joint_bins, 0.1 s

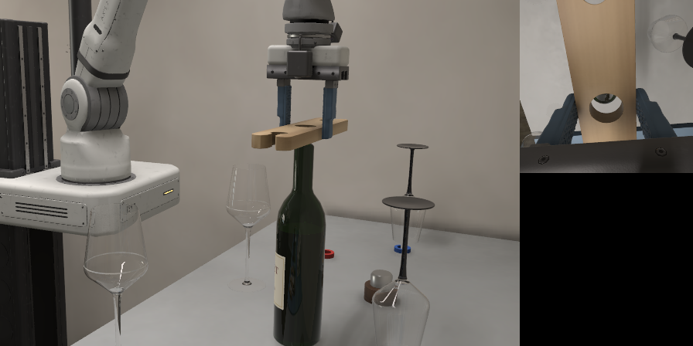R joints 22 25 90 0 64 -107, 576 -211 1136, 1 0 -100, 100 -9 1, 56. Torso joints 566. Base. Camera 802 -1058 1241, -32 93 -19, 94 34 2

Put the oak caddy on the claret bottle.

128 129 129 128 127 128 109 128 128 128 128
